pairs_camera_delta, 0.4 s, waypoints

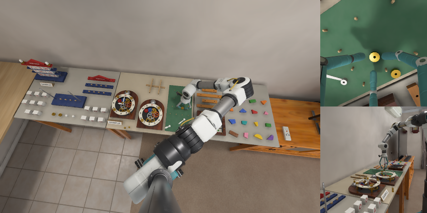R 208 0 1264, 0 38 92, 91 -37 15, 38, tips 0 -26 199, 22 12 200, -22 12 199. Base. Head -39 67. Camera 1228, 0 -39 -92

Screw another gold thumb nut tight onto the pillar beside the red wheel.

position x=+3 y=+15 z=+36 rotation rx=-0.1 ry=-0.7 rz=-1.4 grip=-1 thumb thumb_x=+0 thumb_y=+1 thumb_z=+0 index index_x=+0 index_y=+0 index_z=+0 middle middle_x=+0 middle_y=+0 middle_z=+0 | base forward=+0 left=+0 turn_left=+0.0
